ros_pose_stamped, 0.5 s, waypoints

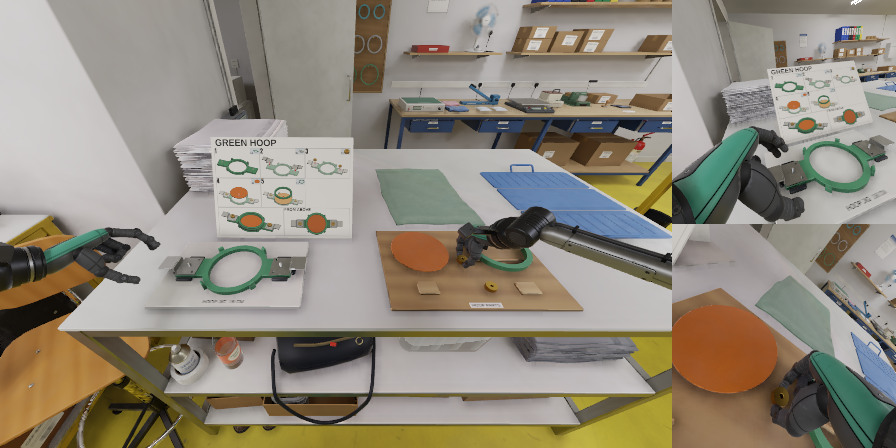R 536 -346 25, 0 0 -100, 100 -1 0, 12, tips 15 27 124, 16 65 125, 6 43 72, -10 40 64, -21 40 57. L 437 412 122, 22 -57 -79, -97 0 -26, 66, tips 15 -6 124, 24 -87 125, 6 -87 126, -10 -41 66, -21 -39 60. Base. Head 0 38. Camera 89 0 497, 78 0 -62, 0 -100 0
right_pose: {position: {x: 0.5357, y: -0.3455, z: 0.0247}, orientation: {x: -0.710, y: -0.704, z: -0.002, w: 0.001}}
right_gripper: {position: 0.0120}
right_thumb: {thumb_x: 0.0153, thumb_y: 0.0275, thumb_z: 0.1236}
right_index: {index_x: 0.0159, index_y: 0.0655, index_z: 0.1248}
right_middle: {middle_x: 0.0063, middle_y: 0.0435, middle_z: 0.0723}
right_ring: {ring_x: -0.0097, ring_y: 0.0399, ring_z: 0.0637}
right_little: {little_x: -0.0212, little_y: 0.0396, little_z: 0.0570}
left_pose: {position: {x: 0.4365, y: 0.4115, z: 0.1224}, orientation: {x: 0.642, y: -0.695, z: 0.299, w: 0.121}}
left_gripper: {position: 0.0659}
left_thumb: {thumb_x: 0.0151, thumb_y: -0.0063, thumb_z: 0.1244}
left_index: {index_x: 0.0242, index_y: -0.0872, index_z: 0.1253}
left_middle: {middle_x: 0.0065, middle_y: -0.0871, middle_z: 0.1257}
left_ring: {ring_x: -0.0101, ring_y: -0.0405, ring_z: 0.0660}
left_little: {little_x: -0.0215, little_y: -0.0388, little_z: 0.0597}
base: {forward: 0.0000, left: 0.0000, turn_left: 0.000}
head: {pan: -0.001, tilt: 0.664}

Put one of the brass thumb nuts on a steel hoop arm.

right_pose: {position: {x: 0.5348, y: -0.3383, z: 0.0546}, orientation: {x: -0.710, y: -0.704, z: -0.002, w: 0.001}}
right_gripper: {position: 0.0000}
right_thumb: {thumb_x: 0.0163, thumb_y: 0.0405, thumb_z: 0.1206}
right_index: {index_x: 0.0169, index_y: 0.0525, index_z: 0.1218}
right_middle: {middle_x: 0.0063, middle_y: 0.0436, middle_z: 0.0666}
right_ring: {ring_x: -0.0096, ring_y: 0.0400, ring_z: 0.0582}
right_little: {little_x: -0.0208, little_y: 0.0404, little_z: 0.0532}
left_pose: {position: {x: 0.4364, y: 0.4116, z: 0.1224}, orientation: {x: 0.642, y: -0.695, z: 0.299, w: 0.121}}
left_gripper: {position: 0.0660}
left_thumb: {thumb_x: 0.0152, thumb_y: -0.0058, thumb_z: 0.1244}
left_index: {index_x: 0.0242, index_y: -0.0879, index_z: 0.1253}
left_middle: {middle_x: 0.0065, middle_y: -0.0869, middle_z: 0.1257}
left_ring: {ring_x: -0.0101, ring_y: -0.0405, ring_z: 0.0654}
left_little: {little_x: -0.0212, little_y: -0.0387, little_z: 0.0597}
